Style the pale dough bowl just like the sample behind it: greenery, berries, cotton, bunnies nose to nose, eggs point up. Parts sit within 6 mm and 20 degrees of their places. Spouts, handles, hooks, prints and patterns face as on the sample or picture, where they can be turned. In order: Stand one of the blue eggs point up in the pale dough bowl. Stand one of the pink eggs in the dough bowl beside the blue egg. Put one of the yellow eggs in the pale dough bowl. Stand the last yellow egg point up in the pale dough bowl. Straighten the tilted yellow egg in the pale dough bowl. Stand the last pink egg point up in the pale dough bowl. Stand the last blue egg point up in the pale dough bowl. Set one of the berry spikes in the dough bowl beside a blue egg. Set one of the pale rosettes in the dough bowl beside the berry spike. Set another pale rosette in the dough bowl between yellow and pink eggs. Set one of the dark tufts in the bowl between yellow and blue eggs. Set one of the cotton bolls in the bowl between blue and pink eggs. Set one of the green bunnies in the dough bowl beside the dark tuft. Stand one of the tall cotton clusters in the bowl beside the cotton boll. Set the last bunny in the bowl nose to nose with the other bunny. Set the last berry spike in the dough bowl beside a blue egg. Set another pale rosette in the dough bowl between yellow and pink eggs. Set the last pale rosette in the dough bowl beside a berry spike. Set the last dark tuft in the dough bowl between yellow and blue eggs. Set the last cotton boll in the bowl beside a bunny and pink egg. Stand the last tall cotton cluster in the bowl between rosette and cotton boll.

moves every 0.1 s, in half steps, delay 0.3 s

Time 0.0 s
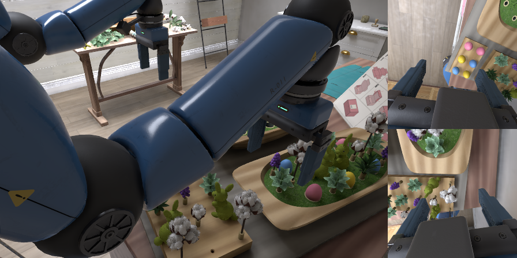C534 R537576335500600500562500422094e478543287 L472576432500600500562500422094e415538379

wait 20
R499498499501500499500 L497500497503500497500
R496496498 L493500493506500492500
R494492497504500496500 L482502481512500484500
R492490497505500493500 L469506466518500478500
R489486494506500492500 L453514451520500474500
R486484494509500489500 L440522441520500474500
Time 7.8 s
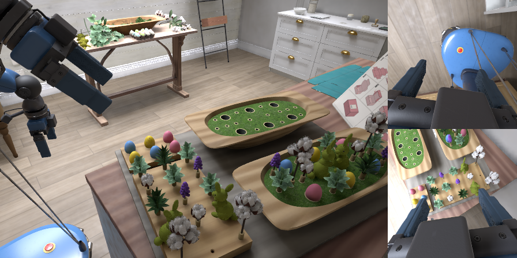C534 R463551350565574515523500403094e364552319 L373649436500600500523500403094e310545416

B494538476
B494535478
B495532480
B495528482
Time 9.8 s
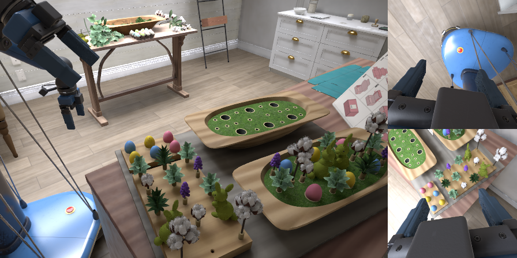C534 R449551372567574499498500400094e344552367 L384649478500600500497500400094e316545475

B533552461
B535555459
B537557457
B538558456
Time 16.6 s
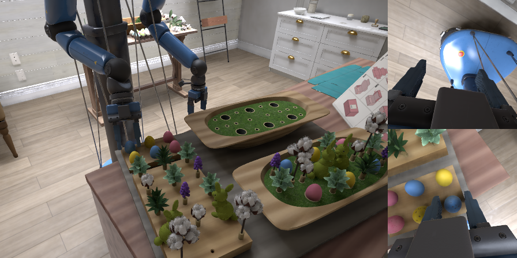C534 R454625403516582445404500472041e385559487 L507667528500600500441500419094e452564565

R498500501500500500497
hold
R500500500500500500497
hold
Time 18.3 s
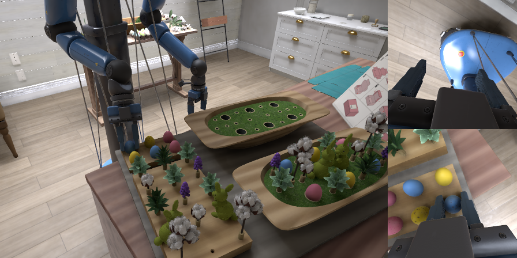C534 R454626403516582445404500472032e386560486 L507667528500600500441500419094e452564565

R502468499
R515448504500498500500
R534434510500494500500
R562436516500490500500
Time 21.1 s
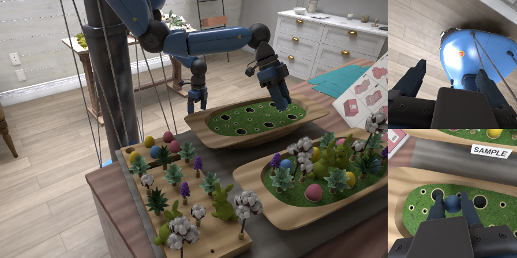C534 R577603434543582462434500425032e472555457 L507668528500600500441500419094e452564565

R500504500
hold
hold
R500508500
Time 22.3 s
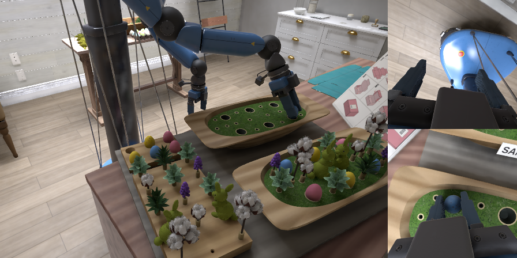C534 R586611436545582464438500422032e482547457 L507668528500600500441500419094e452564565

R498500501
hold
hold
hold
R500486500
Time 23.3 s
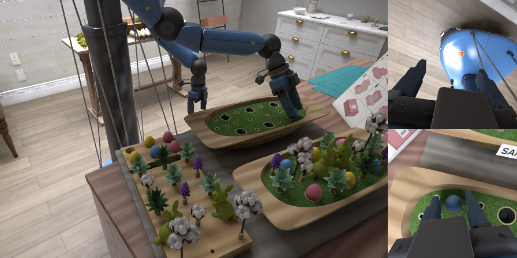C534 R586609436545582464438500422047e481547457 L507668528500600500441500419094e452564565

R399486481502512504500
R391496479502514504500
R388504478503514505500
R391506479504514504500
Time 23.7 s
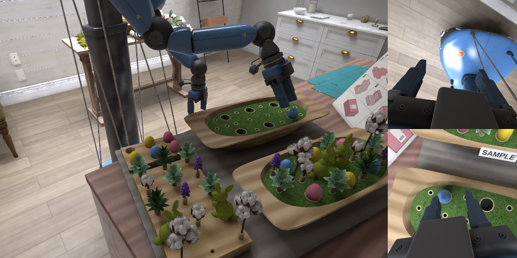C534 R576600434543583464435501424047e471555457 L507668528500600500441500419094e452564565

R391508479504514504500
R389510480503514505500
R389512480503514505500
R391514479504514503500
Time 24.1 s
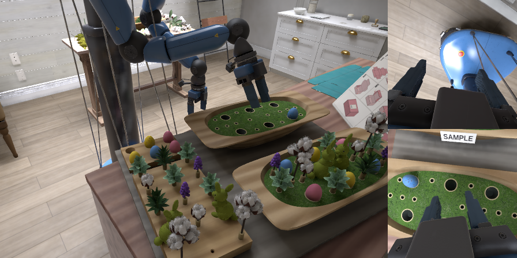C534 R552600430537585462428501431047e452565456 L507667528500600500441500419094e452564565

R390514477504514503500
R389512480504514504500
R389512480504514504500
R392512480504514503500
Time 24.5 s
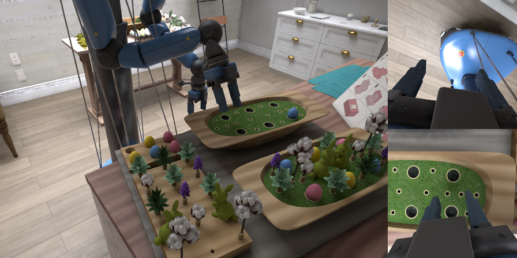C534 R528602426531587462421501439047e432570456 L507668528500600500441500419094e452564565

R392512480504514503500
R394516481504514504500
R412530486502512504500
R436542489501508502500
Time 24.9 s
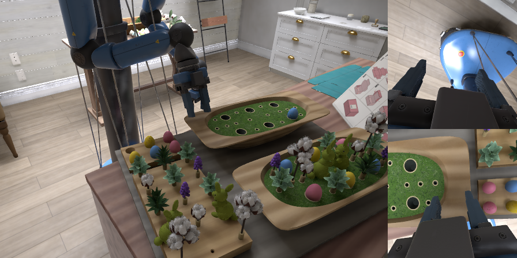C534 R503605421525589462415501447047e412571459 L507668528500600500441500419094e452564565

R465542493501504502500
R487534496501502502500
R497520499
hold
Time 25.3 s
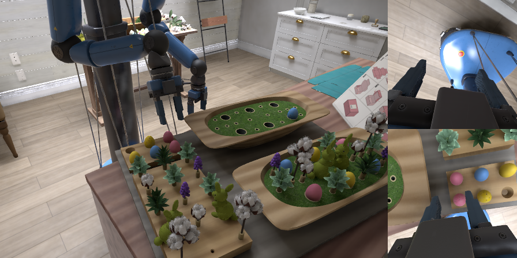C534 R484611418520590462411501454047e397568465 L507667528500600500441500419094e452564565

hold
hold
R498508501500500500497
R500520500
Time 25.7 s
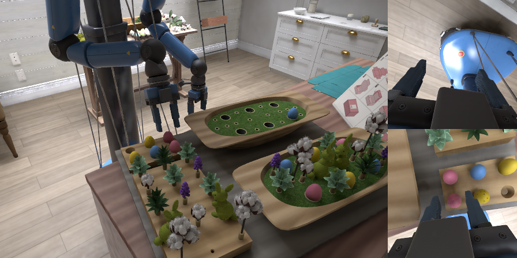C534 R482616417519591462411500455047e396568465 L507668528500600500441500419094e452564565

R500534500
R500542500
R498538501500500500497
R500524500
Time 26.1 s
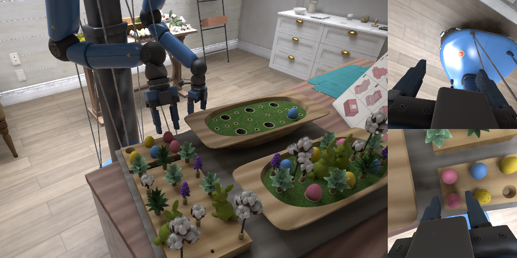C534 R482619417519591462411500455044e395568466 L507667528500600500441500419094e452564565

R501510502
R501502502
hold
R500500500500500500497
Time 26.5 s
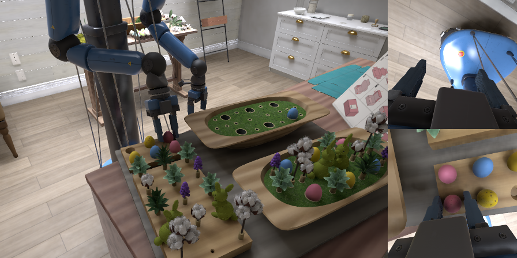C534 R482626417519591462411500455041e395568465 L507667528500600500441500419094e452564565

hold
R500500500500500500497
hold
R500498500500500500497
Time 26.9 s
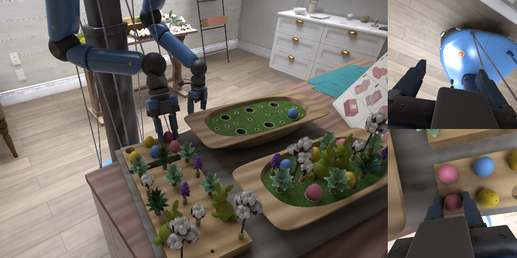C534 R482626418519591462411500455038e395568465 L507668528500600500441500419094e452564565

hold
R500500500500500500497
hold
hold
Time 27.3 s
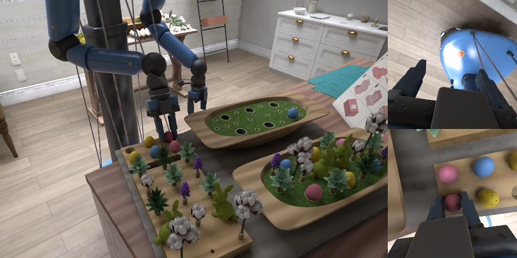C534 R482626418519591462411500455033e395568465 L507668528500600500441500419094e452564565

hold
R500486500
R500468500
R505442502501502502500
R512422505
R531414513500500500500
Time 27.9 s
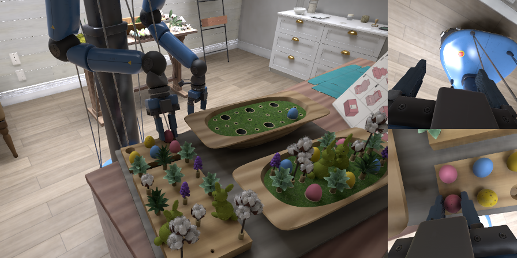C534 R482624418519591462411500455032e395568465 L507668528500600500441500419094e452564565

R550418520
R570434528
R584452534
R593470538
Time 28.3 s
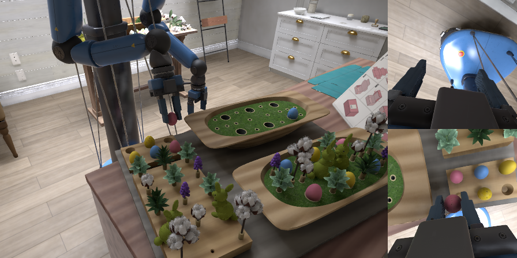C534 R487607420519591462410500456032e399569463 L507667528500600500441500419094e452564565

R596484539
R596496539
R596502539
R597504541
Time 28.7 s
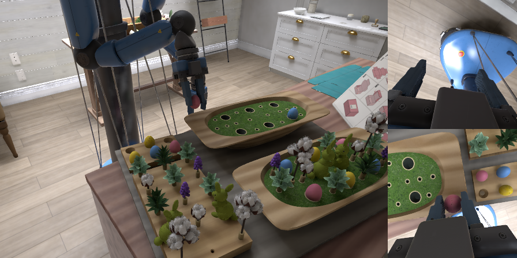C534 R506598427518591462410500456032e417571458 L507667528500600500441500419094e452564565

R597506541
R596508539
R596508539
R597508541
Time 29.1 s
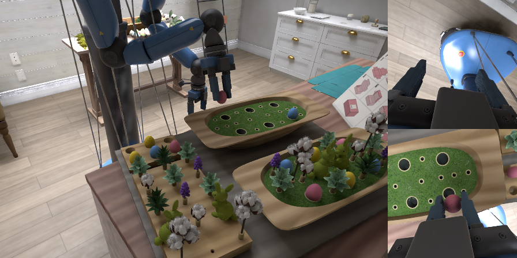C534 R527598436518591462410499456032e438569457 L507667528500600500441500419094e452564565

R597510541
R596510539
R594512540
R590516537
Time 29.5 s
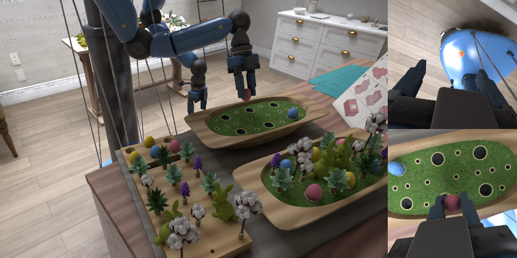C534 R549600445518591462410499456032e457563460 L507667528500600500441500419094e452564565

R581518531
R556516523
R531514513
R511510504
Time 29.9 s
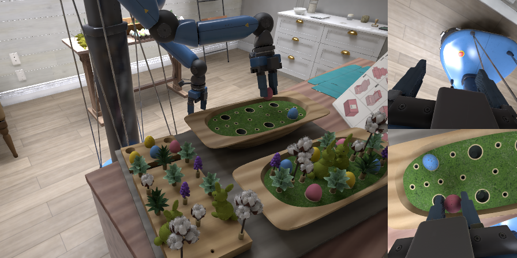C534 R569604453518591462410499456032e477550465 L507668528500600500441500419094e452564565

R502504499
hold
hold
R500508500
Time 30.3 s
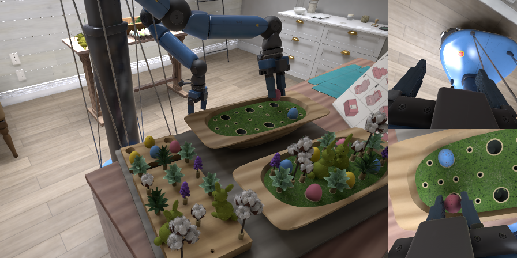C534 R575606456518591462410499456032e486542467 L507668528500600500441500419094e452564565

R501516502
R501522502
R500524500
R499518498
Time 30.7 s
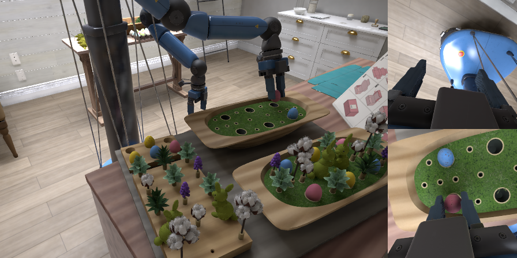C534 R575608456518591462410500456032e486542467 L507668528500600500441500419094e452564565

R500512500502500499515
R500508500
hold
hold
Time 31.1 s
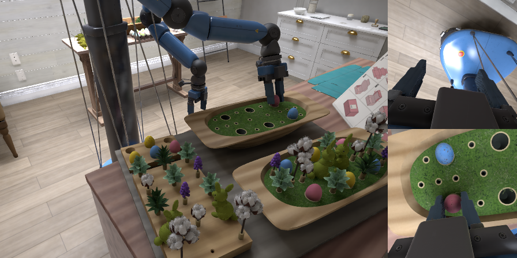C534 R575612456518591462410500456032e487540467 L507668528500600500441500419094e452564565

hold
hold
hold
hold
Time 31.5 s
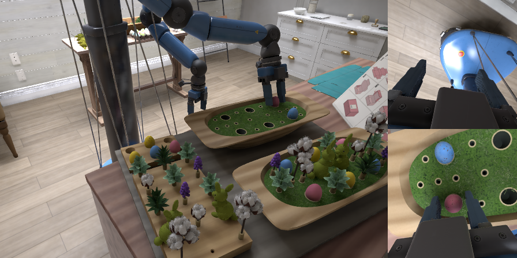C534 R575613456519591463410500456047e487540467 L507668528500600500441500419094e452564565

R500486500
R497470499498500501500
R492454497
R486446494
R460454482500498500500
R429466471500496500500
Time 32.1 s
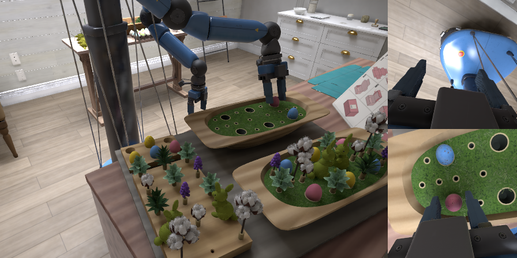C534 R575610456518591462410500456047e486541467 L507668528500600500441500419094e452564565

R409480461500496500500
R402490457500496500500
R400500456498496501500
R401504458498496501500
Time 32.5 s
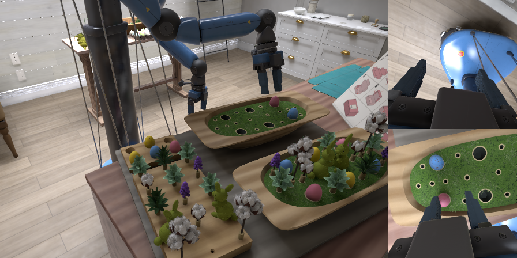C534 R566600452519591463411500454047e476551464 L507668528500600500441500419094e452564565

R401506458498496501500
R402508457498496501500
R402510455499496503500
R402512457499496503500
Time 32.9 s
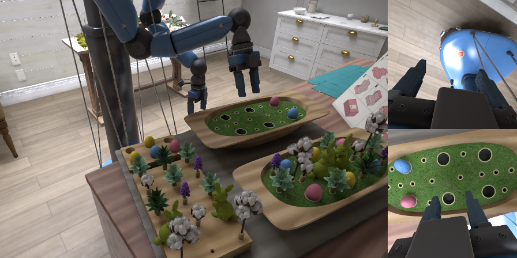C534 R545599443521591464413501451047e455564460 L507667528500600500441500419094e452564565

R401512458500496500500
R403512459500496500500
R403514459498496501500
R403516459498496501500
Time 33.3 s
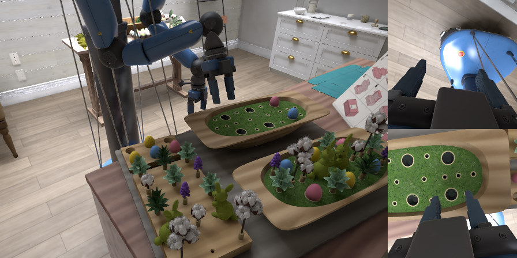C534 R523600434522591464415500448047e434570457 L507668528500600500441500419094e452564565

R402516457500496500500
R403518459500496500500
R404520461498496501500
R406524460498496501500
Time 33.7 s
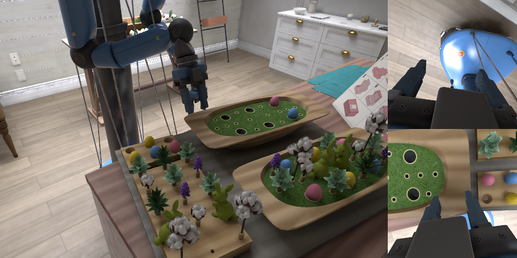C534 R502603425523591465416500445047e412571459 L507668528500600500441500419094e452564565

R414530462498496501500
R424534469498496501500
R449534479
R474528488
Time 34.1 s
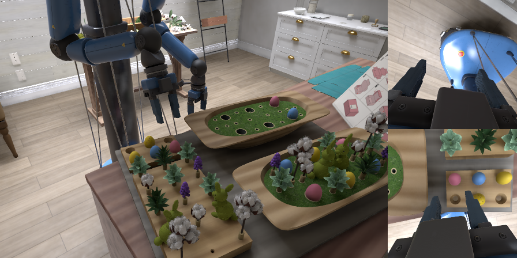C534 R480608416525591466418500442047e394567469 L507667528500600500441500419094e452564565

R491516496500500500500
hold
hold
hold
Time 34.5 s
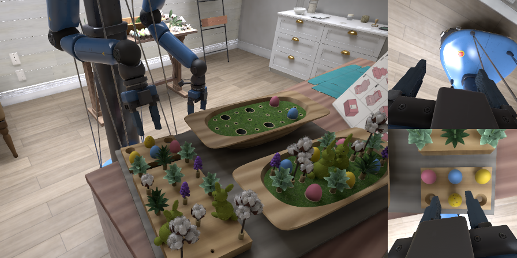C534 R469615411525591466420500441047e390564479 L507667528500600500441500419094e452564565

R500508500500500500497
R502520499
R502534499
R500542500
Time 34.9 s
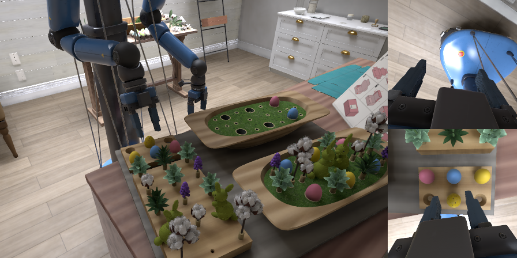C534 R468616411525591466420500441047e390564480 L507667528500600500441500419094e452564565

R501536502500500500497
R501524502
R500512500
hold
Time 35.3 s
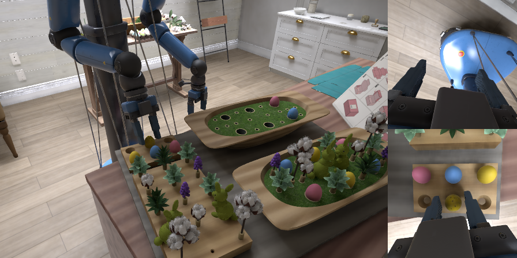C534 R469624411525591466420500441042e391564479 L507668528500600500441500419094e452564565

hold
R500498500500500500497
hold
R500500500500500500497
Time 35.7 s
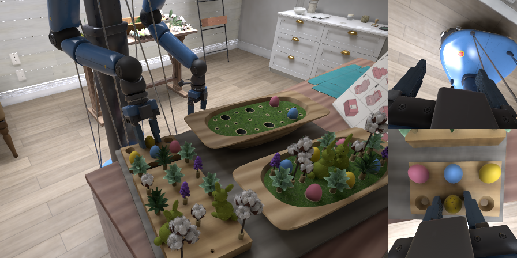C534 R469626411525591466420500441042e391564479 L507667528500600500441500419094e452564565

hold
R500500500500500500497
hold
R500498500500500500497
